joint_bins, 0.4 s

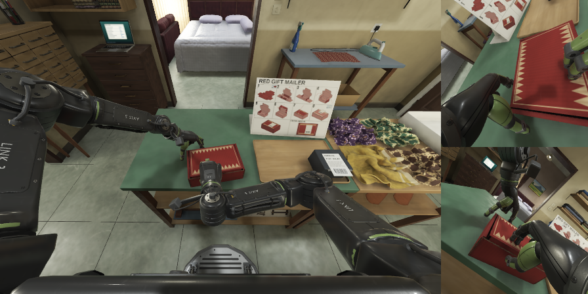R joints 52 12 -95 117 -13 -99 88, 407 56 888, 44 5 -90, 89 12 44, 34, tips 15 22 124, 24 72 125, 6 70 124, -10 40 66, -21 39 59. L joints 106 26 -145 85 -38 16 152, 539 134 864, -11 1 -99, -67 74 8, 96, tips 15 10 123, 24 -104 125, 6 -104 125, -10 -40 66, -22 -40 59. Torso joints 438. Base. Head 0 49. Camera 101 1 1404, 66 0 -75, 0 -100 0

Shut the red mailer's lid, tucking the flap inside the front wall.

125 128 119 118 120 136 136 93 128 128 128 128 128 128 128 129 129 128 128 128 128 128 128 128 128 128 127 128 128 128 255 128 128 128 128 128 128 128 128 128 128 128 128 128 128 128 128 128 128 128 128 128
